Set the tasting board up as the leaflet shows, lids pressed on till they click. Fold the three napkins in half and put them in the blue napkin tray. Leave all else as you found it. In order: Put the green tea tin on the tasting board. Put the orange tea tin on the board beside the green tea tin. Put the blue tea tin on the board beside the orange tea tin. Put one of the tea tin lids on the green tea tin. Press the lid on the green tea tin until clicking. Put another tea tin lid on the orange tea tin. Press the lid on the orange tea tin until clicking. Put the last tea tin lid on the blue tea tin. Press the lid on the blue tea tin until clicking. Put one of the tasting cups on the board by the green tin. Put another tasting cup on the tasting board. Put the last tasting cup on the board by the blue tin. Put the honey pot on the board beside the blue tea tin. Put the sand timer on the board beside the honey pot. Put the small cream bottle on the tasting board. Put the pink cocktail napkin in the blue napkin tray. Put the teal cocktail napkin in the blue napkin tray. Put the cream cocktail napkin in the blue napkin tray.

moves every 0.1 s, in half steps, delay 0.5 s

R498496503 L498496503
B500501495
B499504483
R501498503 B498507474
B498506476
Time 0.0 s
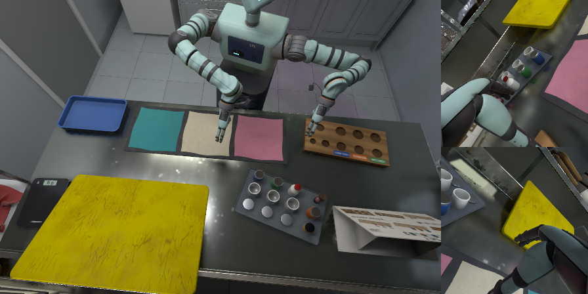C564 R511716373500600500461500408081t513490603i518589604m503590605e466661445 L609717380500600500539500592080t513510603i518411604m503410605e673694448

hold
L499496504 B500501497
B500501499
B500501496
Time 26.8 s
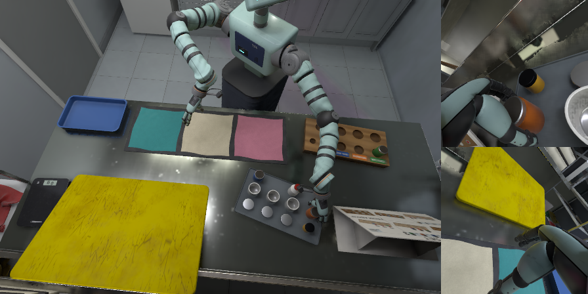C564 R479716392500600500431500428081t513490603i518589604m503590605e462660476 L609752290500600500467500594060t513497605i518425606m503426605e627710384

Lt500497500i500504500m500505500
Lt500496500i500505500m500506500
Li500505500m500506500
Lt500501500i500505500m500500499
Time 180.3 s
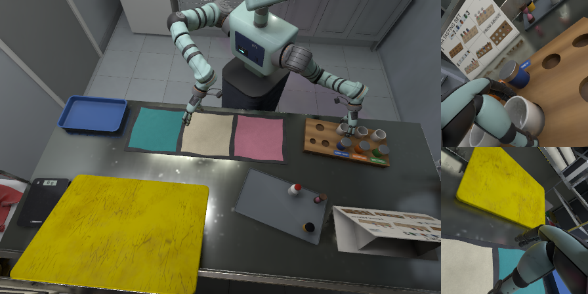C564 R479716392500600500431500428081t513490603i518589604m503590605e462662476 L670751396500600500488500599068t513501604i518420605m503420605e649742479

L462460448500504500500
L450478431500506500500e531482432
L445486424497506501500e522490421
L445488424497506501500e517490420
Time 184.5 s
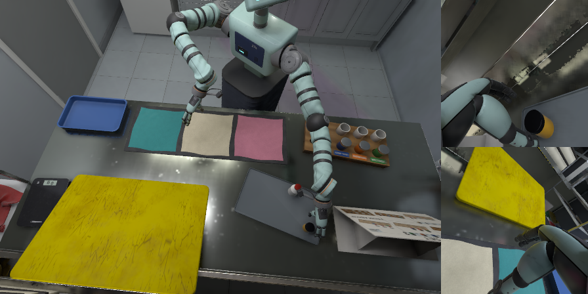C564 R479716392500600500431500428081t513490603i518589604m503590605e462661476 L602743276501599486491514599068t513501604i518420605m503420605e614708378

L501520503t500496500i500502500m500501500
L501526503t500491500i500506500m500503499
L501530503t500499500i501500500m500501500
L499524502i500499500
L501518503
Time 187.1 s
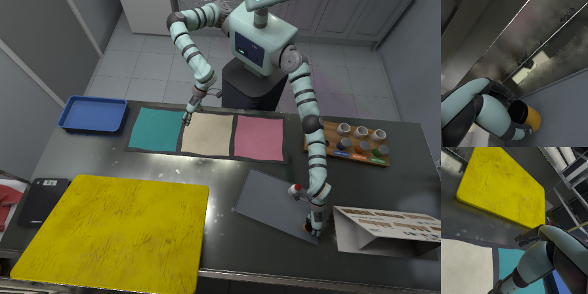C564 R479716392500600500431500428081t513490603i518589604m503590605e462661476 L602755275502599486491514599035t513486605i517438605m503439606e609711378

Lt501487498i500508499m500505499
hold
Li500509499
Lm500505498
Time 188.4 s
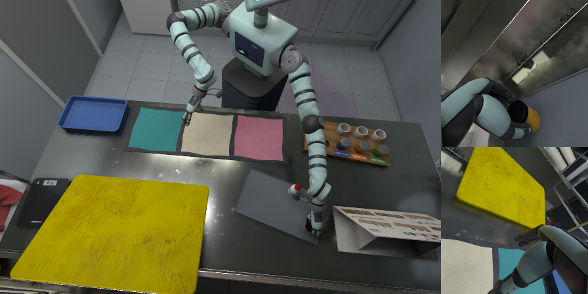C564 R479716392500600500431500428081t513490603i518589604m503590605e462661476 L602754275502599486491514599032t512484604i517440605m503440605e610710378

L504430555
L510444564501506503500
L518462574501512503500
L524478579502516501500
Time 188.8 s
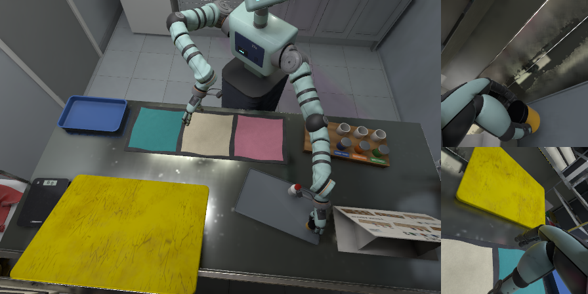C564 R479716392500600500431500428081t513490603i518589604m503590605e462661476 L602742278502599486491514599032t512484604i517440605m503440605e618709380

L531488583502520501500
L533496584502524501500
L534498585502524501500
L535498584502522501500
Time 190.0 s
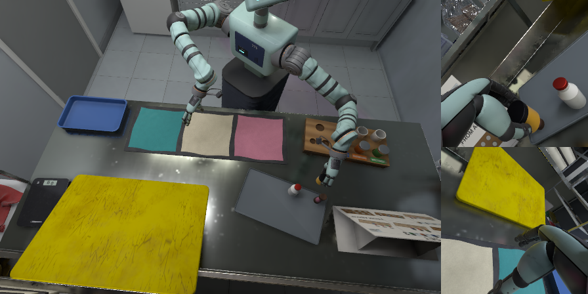C564 R479716392500600500431500428081t513490603i518589604m503590605e462661476 L618728325496599485525515596032t512484604i517440605m503440605e659718415

L540510580e510522579
L540510580e505522583
L540510580e501516585
L542510581e497512587
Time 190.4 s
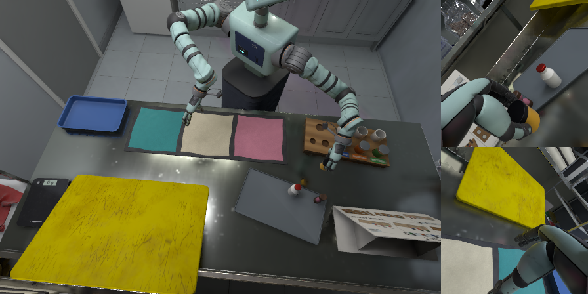C564 R479716392500600500431500428081t513490603i518589604m503590605e462661476 L626730342495599486530515594032t512484604i517440605m503440605e665723432

L542510581e492512588
L536518572e484516578
L530530559e474524564
L521540541
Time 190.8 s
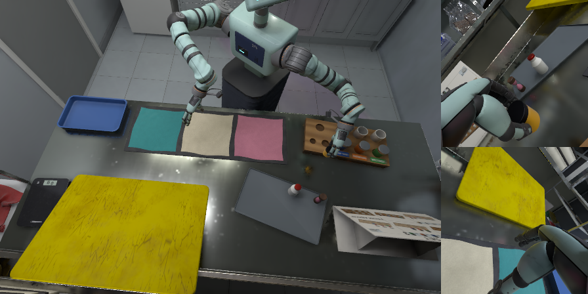C564 R479716392500600500431500428081t513490603i518589604m503590605e462661476 L635733359495599486529515594032t512484604i517440605m503440605e666727451

L508546520
L502542508
L499530502
L499518502
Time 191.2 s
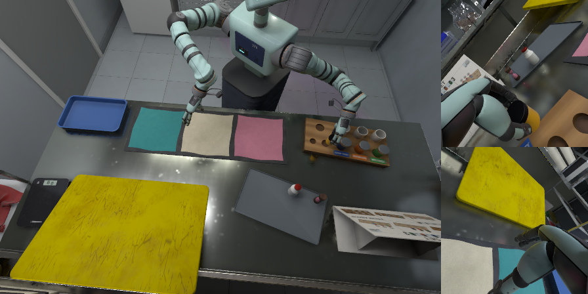C564 R479716392500600500431500428081t513490603i518589604m503590605e462662476 L643737375495599486529515594032t512484604i517440605m503440605e662731468

L501506503
hold
hold
hold
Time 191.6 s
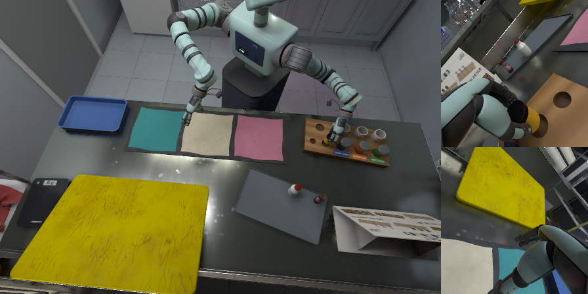C564 R479716392500600500431500428081t513490603i518589604m503590605e462662476 L644747379495599486529515594032t512484604i517440605m503440605e657737472

hold
hold
L502496501m501504500
hold
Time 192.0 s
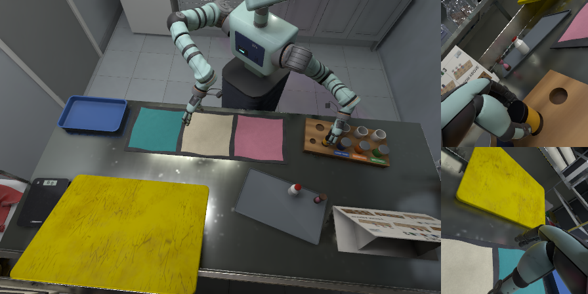C564 R479716392500600500431500428081t513490603i518589604m503590605e462662476 L644749379495599487529514595032t512484604i517440605m503440605e656738472

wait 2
L499498502
L500502500499502497500
L502506501
L501506503
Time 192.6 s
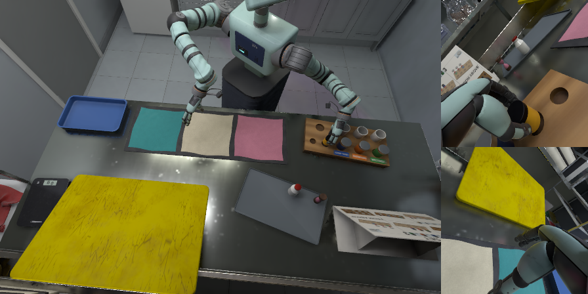C564 R479716392500600500431500428081t513490603i518589604m503590605e462662476 L645749378495599487529514595032t512484604i517440605m504440606e656738472

L498506503e491512496
L498506503
L501506503
L501506503
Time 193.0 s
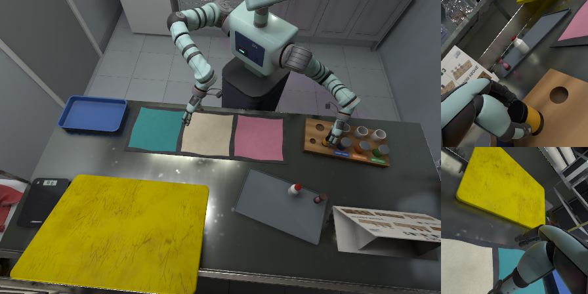C564 R479716392500600500431500428081t513490603i518589604m503590605e462662476 L645750378496599487530514594032t512484604i517440605m504440606e656739472

L501506503
L501506503
L501506503
L499506502
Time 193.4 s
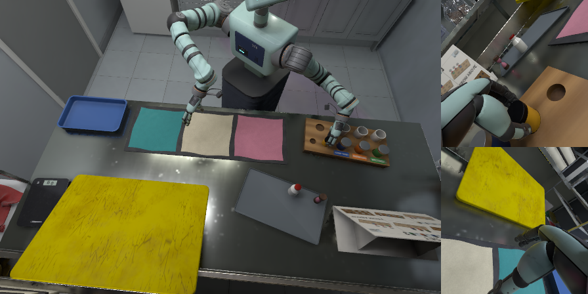C564 R479716392500600500431500428081t513490603i518589604m503590605e462662476 L645752378496599487530514594032t512484604i517440605m504440606e654741472

L499504502
L501504503
L501496503
hold
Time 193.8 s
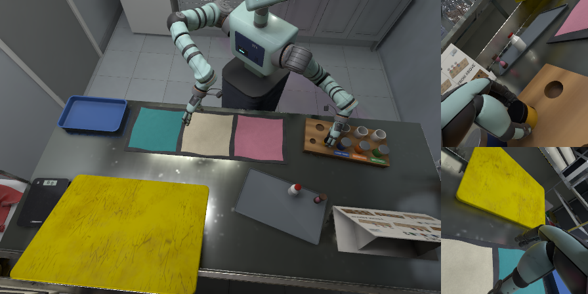C564 R479716392500600500431500428081t513490603i518589604m503590605e462662476 L645754378496599487530514594032t512484604i517440605m504440606e652742472

hold
hold
Lt502487498i500510498m500506498
hold
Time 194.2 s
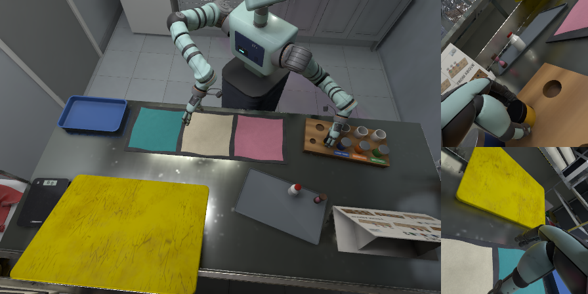C564 R478716392500600500431500428081t513490603i518589604m503590605e462662476 L645754378496599487530514594032t512484604i518439605m504439606e652742472

Lt501493499i500505499m500503499
Lt500499500i499500500m500499500
L501498503t500501500i499499500
Lt500501500i500498500m500498500
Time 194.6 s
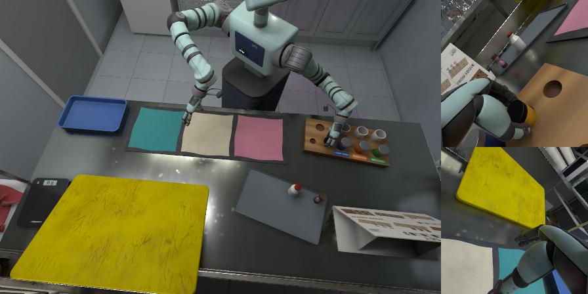C564 R479716392500600500431500428081t513490603i518589604m503590605e462662476 L645754378496599487530514594032t512484604i518439605m503440606e653742472

Lt500502500i500498500m500498500
Lt500503500i500497500m500497500
Lt500508500i500492500m500491500
Lt500505500i500493500
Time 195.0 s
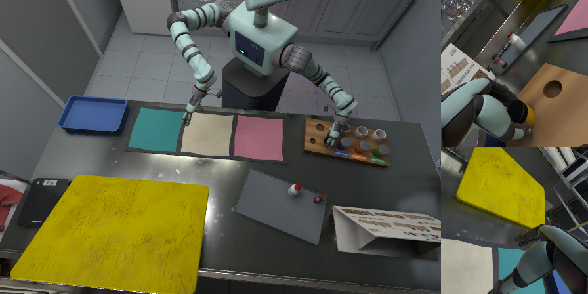C564 R479716392500600500431500428081t513490603i518589604m503590605e462662476 L645754378496599487530514594034t512485604i517438606m503439606e653742472

hold
Lt501501500m500499499
hold
hold
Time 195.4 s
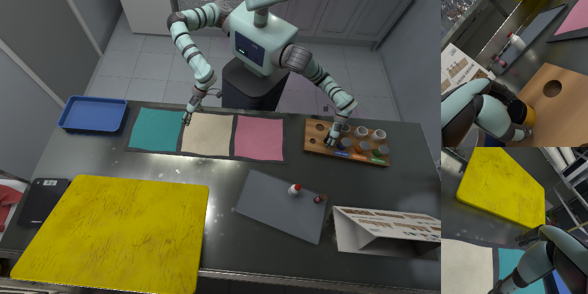C564 R479716392500600500431500428081t513490603i518589604m503590605e462662476 L645755378496599487530514594042t512489604i517434606m503434606e652742473

hold
L501482503
L501466503
L499450502
L498440496
L493440478503500499500e541458460
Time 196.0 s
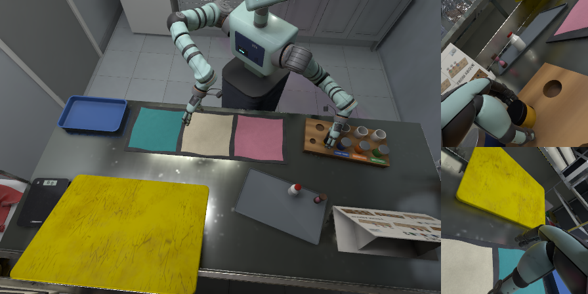C564 R479716392500600500431500428081t513490603i518589604m503590605e462662476 L645754378496599487530514594050t513492604i518429606m503430605e652742473

L485444458506498499500e542458437
L477456437506498499500e537458416
L473470422506498499500e527460402
L470474415507496497500e517462396
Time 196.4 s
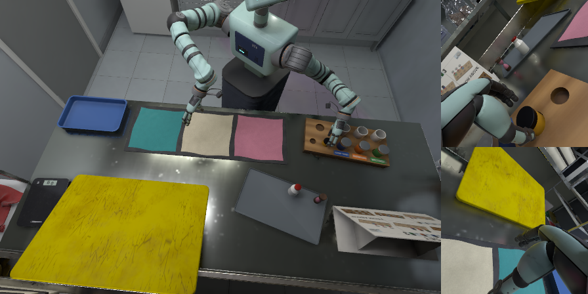C564 R479716392500600500431500428081t513490603i518589604m503590605e462662476 L645745378496599487530514594050t513492604i518429606m503430605e659735471

L471474413507496497500e506460391
L471474413507496497500
L470476415506496499500
L470478415504496498500
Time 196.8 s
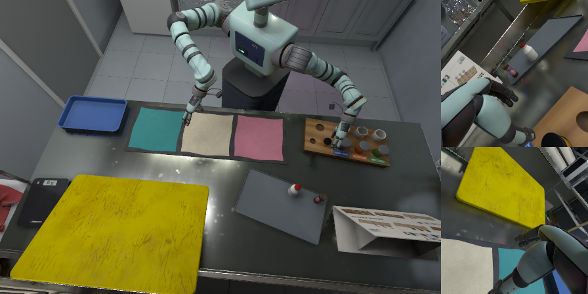C564 R479716392500600500431500428081t513490603i518589604m503590605e462662476 L640736364497600492529509595050t513492604i518429606m503430605e667725453

L469480414503498499500
L467482416500498500500
L467484416498496499500e460472420
L466486415
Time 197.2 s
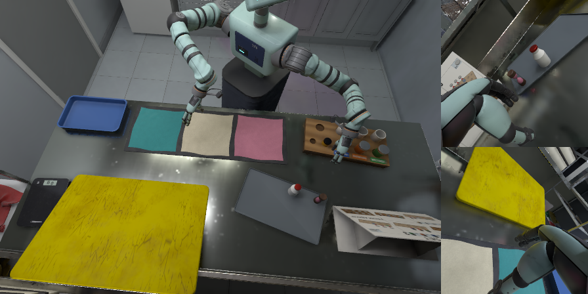C564 R479716392500600500431500428081t513490603i518589604m503590605e462661476 L634731345499600498527502596050t513492604i517429606m503430605e667715431

L465488416498498499500
L469494421497498501500
L473502432497498501500
L485518458
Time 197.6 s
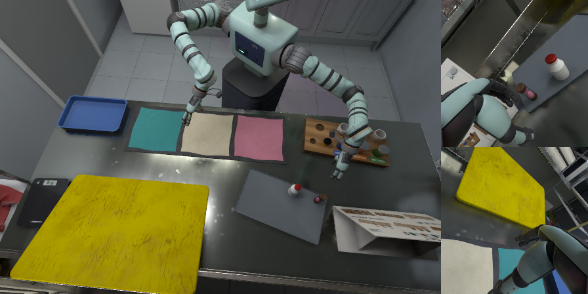C564 R479716392500600500431500428081t513490603i518589604m503590605e462661476 L627728326500600501524499597050t513492604i517429606m503430605e661707412

L494534484
L499536497
L499526502
L499514504
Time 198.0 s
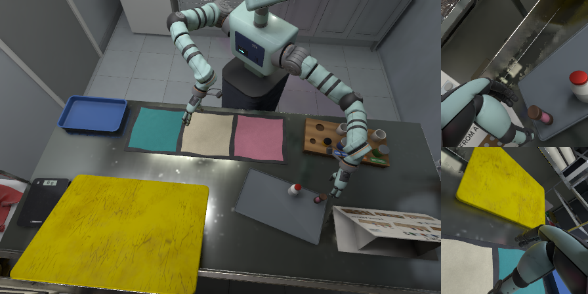C564 R478716392500600500431500428081t513490603i518589604m503590605e462661476 L620728308500600501523499597050t513492604i517429606m503430605e650699398

hold
hold
hold
L499500504
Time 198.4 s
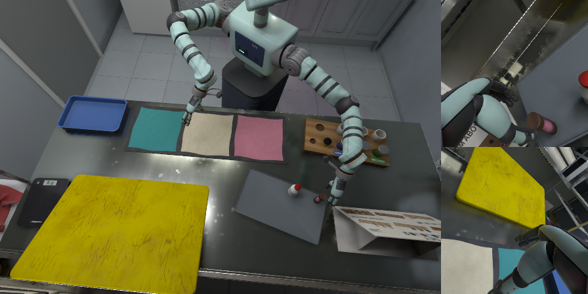C564 R479716392500600500431500428081t513490603i518589604m503590605e462661476 L619735305500600501523499597050t513492604i517429606m503430605e648703396

L501506503
L501510503500498500500
L499514504
L499520504
L502522504
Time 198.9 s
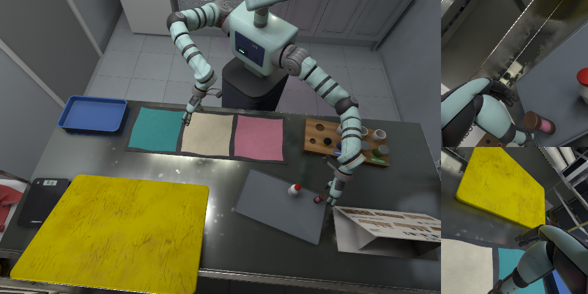C564 R479716392500600500431500428081t513490603i518589604m503590605e462661476 L619736305500600500523500597050t513492604i517429606m503430605e648703397

L502518504
L501514503
L501510503498498499500
L499506504
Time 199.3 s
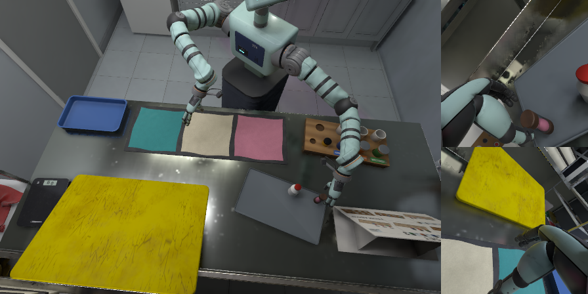C564 R479716392500600500431500428081t513490603i518589604m503590605e462661476 L619739305500600501522500598050t513492604i518429606m503430605e648705397

hold
hold
hold
hold
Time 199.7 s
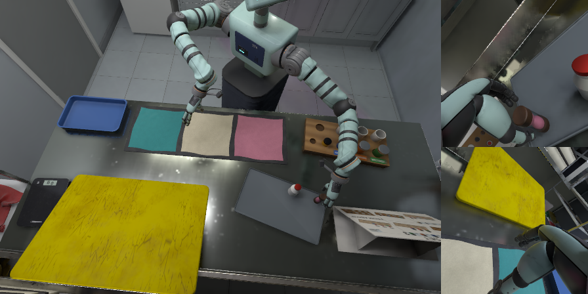C564 R479716392500600500431500428081t513490603i518589604m503590605e462661476 L619744305500600500522500598050t513492604i518429606m503430605e648708397

Lt500497500i500502500m500503500
Lt500495500i500504500m500505500
Lt500495500i500504500
Lt500495500i500505500m500505500
Lt500496500i500505500m500505500
Lt500496500i500505500m500505500
Lt500496500i500506500m500505500
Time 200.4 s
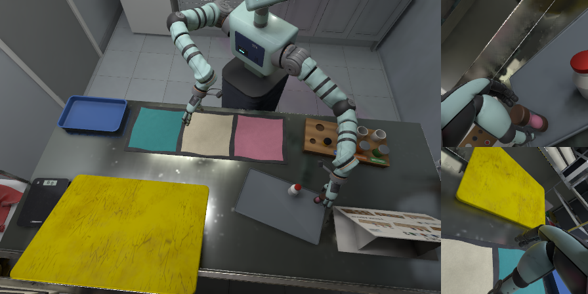C564 R479716392500600500431500428081t513490603i518589604m503590605e462661476 L619745305500600500521500598048t513491604i517430606m503431605e648708398

Lt500496500i500506500m500505500
Lt500496500i500506500m500505500
Lt500496500i500506500m500505500
Lt499500500m500505500
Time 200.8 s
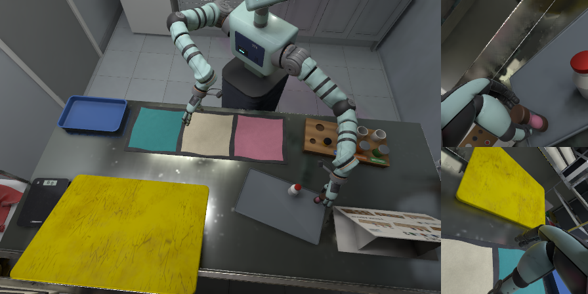C564 R479716392500600500431500428081t513490603i518589604m503590605e462661476 L619745305500600500521500598036t513485605i517436606m503437605e648708398

Lt500496499i500503499m500500499
Lt500490498i500505498m500501499
Lt501485497i500507498m500502499
Lt501489497i500506498m500502499
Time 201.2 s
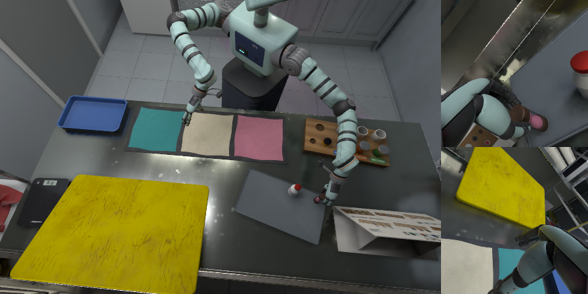C564 R479716392500600500431500428081t513490603i518589604m503590605e462661476 L619745305500600500521500598026t513482605i517443606m503443605e648708398

Lt501492498i500505498
hold
hold
Li499505499
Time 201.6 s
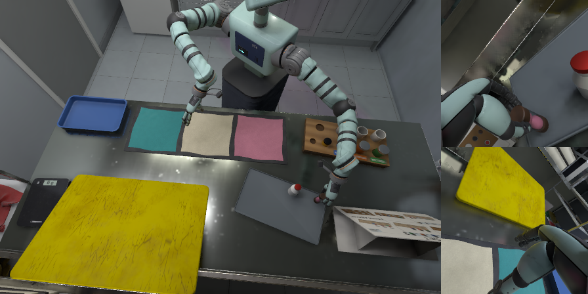C564 R479716392500600500431500428081t513490603i518589604m503590605e462661476 L619745305500600500521500598025t513481604i518444605m503444605e648708398

hold
hold
hold
hold
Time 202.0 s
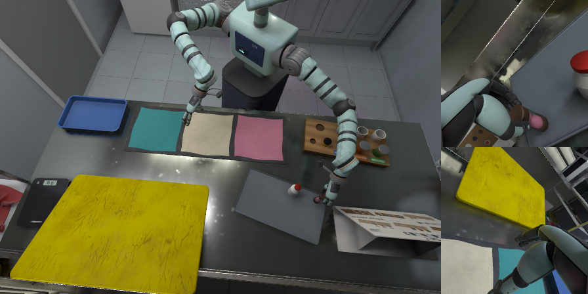C564 R479716392500600500431500428081t513490603i518589604m503590605e462661476 L619745305500600500521500598024t513481604i518444605m503443605e648708398

hold
hold
L499482504
L499470504
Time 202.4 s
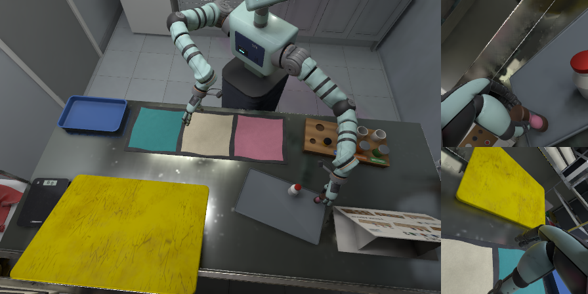C564 R479716392500600500431500428081t513490603i518589604m503590605e462661476 L619745305500600500521500598024t513481604i517444605m503443605e648708398

L500456507
L501448510500502500500
L502450526
L506462545500504500500
L509476566500506500500
L510488579500508500500t501490498i500507498m501503499
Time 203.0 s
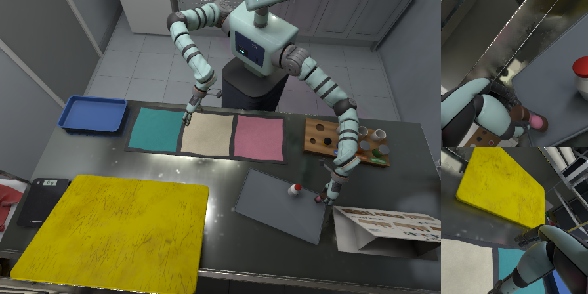C564 R479716392500600500431500428081t513490603i518589604m503590605e462661476 L619740305500600500521500598024t513481604i517444605m503443605e649705397

L512494583502508501500t501489498i500508498
L512496583502508501500m500504499e533530556
L509494583502510501500
L509494583502510501500
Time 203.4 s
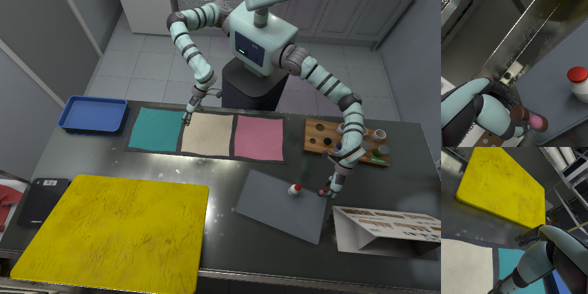C564 R479716392500600500431500428081t513490603i518589604m503590605e462661476 L620732314501600499524500597024t513481604i517444605m503443605e655703403

L511496584502508501500t502488497
L511496584500508500500
L511496584501508498500
L510496582503508499500
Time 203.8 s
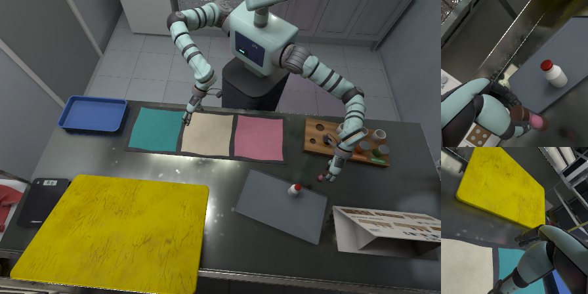C564 R479716392500600500431500428081t513490603i518589604m503590605e462661476 L623731331500600499531501595024t513481604i518444605m503444605e663708416

L509496583502508501500
L509496583502508501500e511516570
L511494584502510501500e507514569
L512496583502510501500e504508573
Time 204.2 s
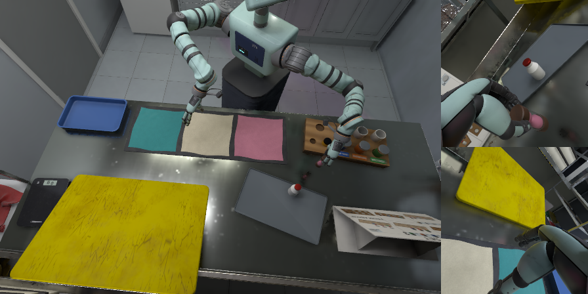C564 R479716392500600500431500428081t513490603i518589604m503590605e462661476 L625731349500600499536501593024t514480604i518444605m503444605e669712431

L510498579502508501500e499508569
L509502573502506501500
L506518552502504501500
L502528526t500489498
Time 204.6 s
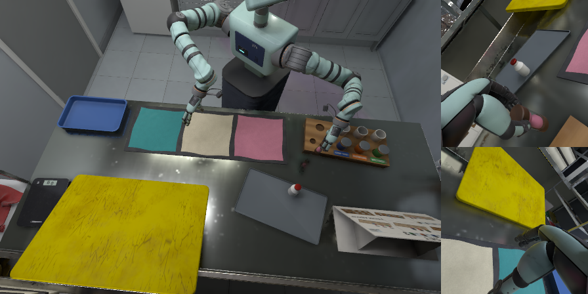C564 R479716392500600500431500428081t513490603i518589604m503590605e462662476 L627730367500600499542501591024t514480604i518444605m503444605e671715447

L501528510503502499500t500491498i499507498m501503499
L501522503t500493499i499505499
L499512502
Li500505499
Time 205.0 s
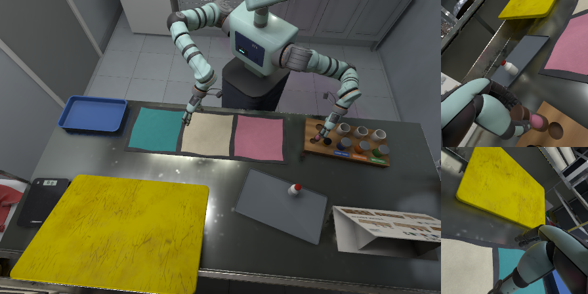C564 R479716392500600500431500428081t513490603i518589604m503590605e462662476 L629732381500600499546501589024t514480604i518444605m503444605e670718462

Lm500502499
hold
hold
L499502502
